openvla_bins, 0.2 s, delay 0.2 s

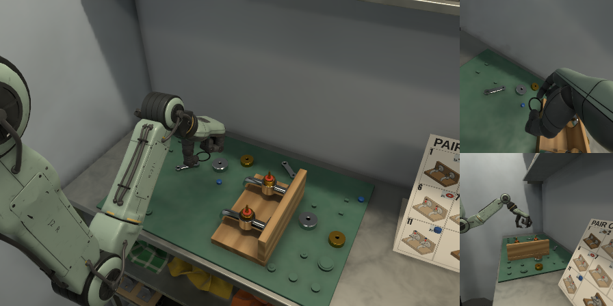R -70 12 1032, 2 75 66, 63 -53 57, 19, tips 23 30 129, 23 82 131, 8 54 75, -13 51 67. Base. Camera 841, -3 -75 -66

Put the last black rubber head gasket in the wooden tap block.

162 131 121 128 128 128 9 128 128 128 128 128 128 128 128 128 128 128 128 128 128 128
